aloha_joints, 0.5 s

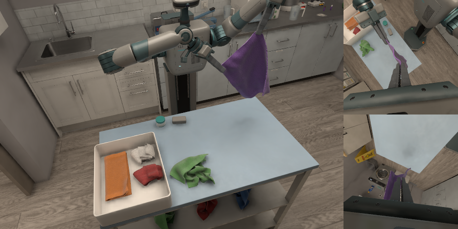R joints 110 35 -79 119 -74 58 -12, 503 43 1205, 16 68 -72, -95 -8 -30, 4. L joints 148 33 -117 78 148 -104 -75, 509 206 1365, -11 -20 -97, -87 50 0, 3. Torso joints 666. Base. Camera 1362 -401 1761, -74 15 -66, 26 96 -7
[2.588, 0.572, -2.045, 1.370, 2.583, -1.823, -1.310, 0.03, 1.921, 0.610, -1.378, 2.075, -1.293, 1.007, -0.204, 0.03, 0.666, 0.000, 0.000, 0.000]

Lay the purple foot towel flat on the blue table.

[2.561, 0.824, -1.978, 1.674, 2.637, -1.588, -0.947, 0.05, 2.114, 0.543, -1.410, 2.022, -1.089, 1.318, -0.105, 0.05, 0.665, 0.000, 0.000, 0.000]
